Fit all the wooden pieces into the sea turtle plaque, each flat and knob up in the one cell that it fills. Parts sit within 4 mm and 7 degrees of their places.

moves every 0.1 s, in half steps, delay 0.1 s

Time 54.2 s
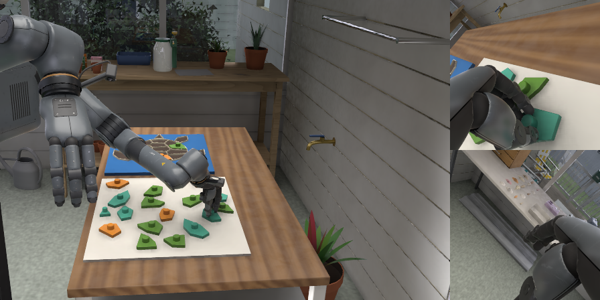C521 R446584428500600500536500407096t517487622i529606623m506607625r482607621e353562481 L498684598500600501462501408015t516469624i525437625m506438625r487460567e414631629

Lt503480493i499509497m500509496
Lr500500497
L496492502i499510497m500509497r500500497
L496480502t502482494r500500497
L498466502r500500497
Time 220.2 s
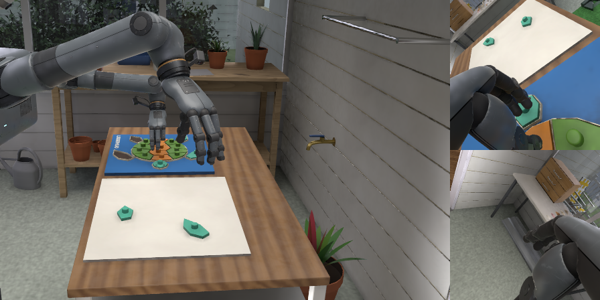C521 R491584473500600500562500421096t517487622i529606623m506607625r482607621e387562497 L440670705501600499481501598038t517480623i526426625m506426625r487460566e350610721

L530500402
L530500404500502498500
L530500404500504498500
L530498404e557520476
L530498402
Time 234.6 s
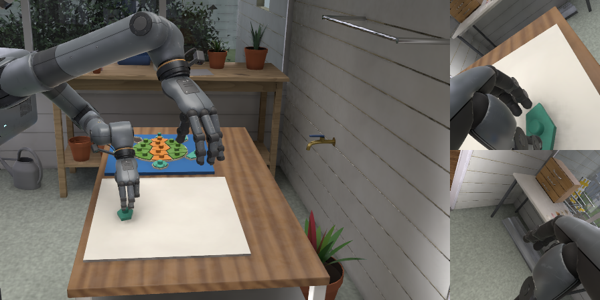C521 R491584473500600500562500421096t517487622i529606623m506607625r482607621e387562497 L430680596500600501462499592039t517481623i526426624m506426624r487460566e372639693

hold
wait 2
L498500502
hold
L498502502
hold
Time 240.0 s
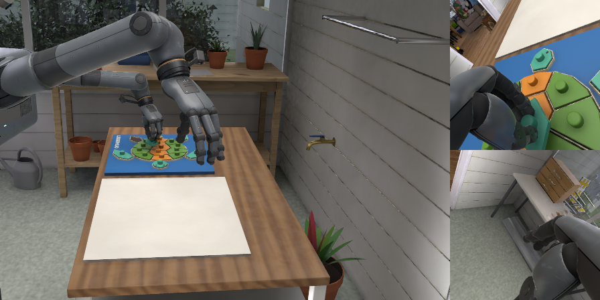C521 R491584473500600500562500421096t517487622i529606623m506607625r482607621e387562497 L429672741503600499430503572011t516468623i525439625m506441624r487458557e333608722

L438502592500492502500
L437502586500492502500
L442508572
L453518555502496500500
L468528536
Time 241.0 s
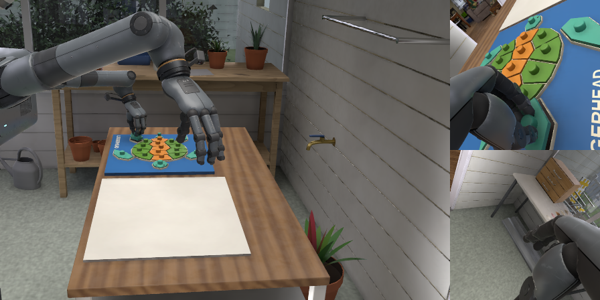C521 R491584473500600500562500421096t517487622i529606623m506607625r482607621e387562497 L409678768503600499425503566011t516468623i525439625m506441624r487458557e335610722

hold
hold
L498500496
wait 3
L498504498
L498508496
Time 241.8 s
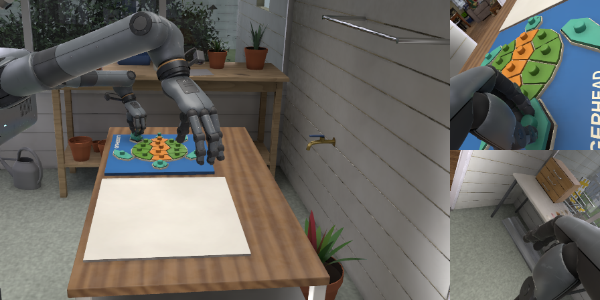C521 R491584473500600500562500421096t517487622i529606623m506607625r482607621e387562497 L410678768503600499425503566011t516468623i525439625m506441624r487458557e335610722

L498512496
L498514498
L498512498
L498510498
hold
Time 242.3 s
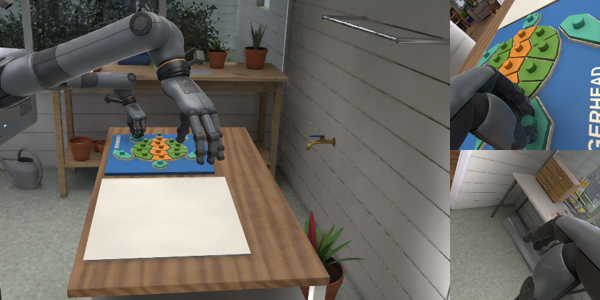C521 R491584473500600500562500421096t517487622i529606623m506607625r482607621e387562497 L410681767503600499425503566011t516468623i525439625m506441624r487458557e336611721

L496504498
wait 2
L496502498t502491497i500505498m500504498
Lt499500500i500501500m500501500
Lt500501500i500499500m500499500
Lt500502500i500498500m500498500
Lt500502500i500498500m500498500
L498500498t500503500i500497500m500497500
L498488498t500510501i501492500m500490500r500501504
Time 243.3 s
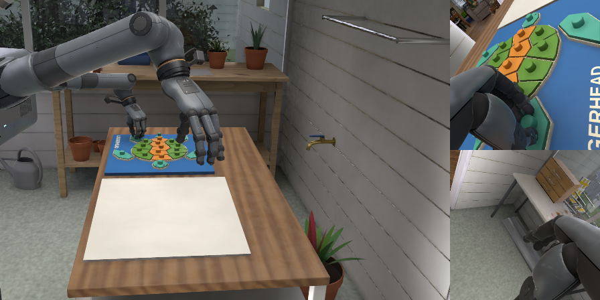C521 R491584473500600500562500421096t517487622i529606623m506607625r482607621e387562497 L410681767503600499425503566016t516470623i525436625m506438625r487458557e336611721

L498472500t501517500i501487500m500486500r500502506
L502454506t501517500i502484500m500483500r500502506e508474507
L507444514500500502500t500517500i502483500m500483500r500501505
L516434527t500516500i502483500m500483500r500500504
L524428537500500502500t500516500i502484500m500483500
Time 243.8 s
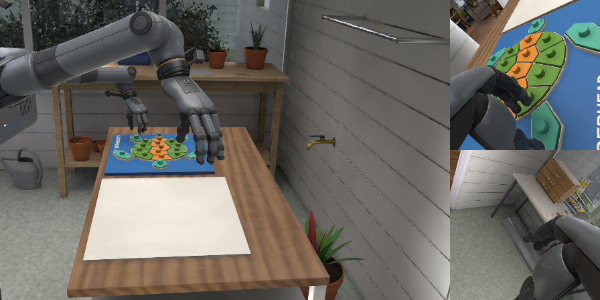C521 R490584473500600500562500421096t517487622i529606623m506607625r482607621e387562497 L411670770502600499425502566061t517492624i527415625m506415625r487460564e339605723

L529426540502500502500t500517499i501487500m500483500
L526424538t500513498i501490499m500486500
L518424529502500502500i501493498
L513428519
L507444512500500502500i500497499
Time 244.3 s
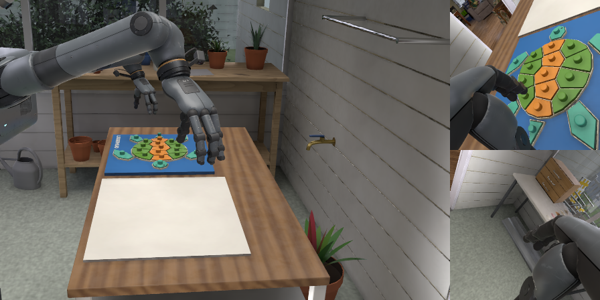C521 R491584473500600500562500421096t517487622i529606623m506607625r482607621e387562497 L418649780501600500425500566096t516513622i529397624m506393625r487460566e358595723

L502472504
hold
L496502496
hold
hold
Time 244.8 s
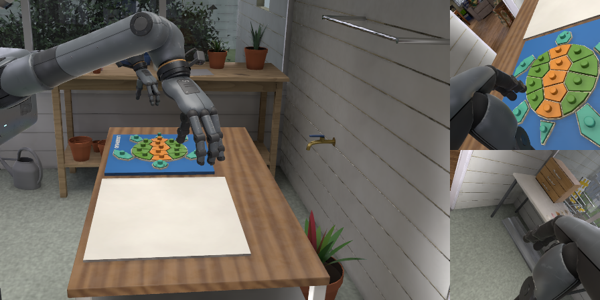C521 R491584473500600500562500421096t517487622i529606623m506607625r482607621e387562497 L419644782500600500425500566096t516513622i529394623m506393625r487460566e364592722

hold
hold
hold
L496500494
hold
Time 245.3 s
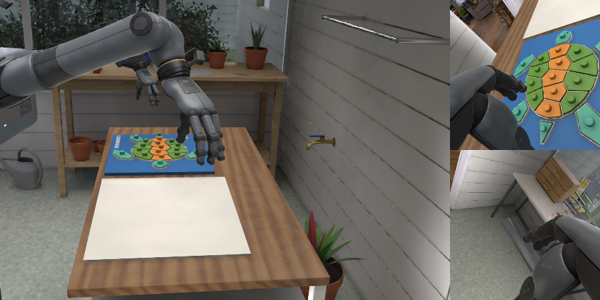C521 R491584473500600500562500421096t517487622i529606623m506607625r482607621e387562497 L419644782500600500425500566096t516513622i529394623m506393625r487460566e363592722

hold
hold
hold
hold
hold
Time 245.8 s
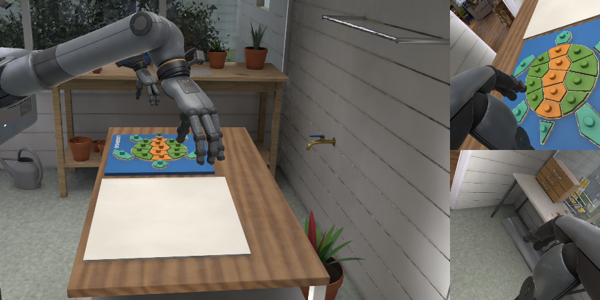C521 R491584473500600500562500421096t517487622i529606623m506607625r482607621e387562497 L419644782500600500425500566096t516513622i529394623m506393625r487460566e363592722

hold
hold
hold
hold
hold
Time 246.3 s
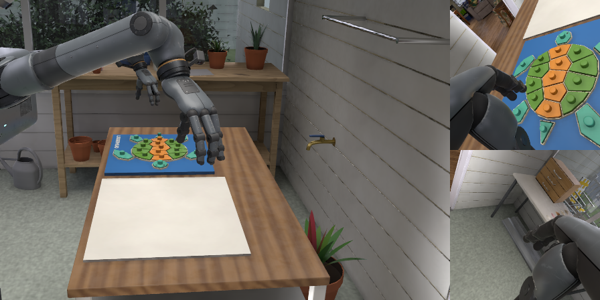C521 R491584473500600500562500421096t517487622i529606623m506607625r482607621e387562497 L419644782500600500425500566096t516513622i529394623m506393625r487460566e363592722

done
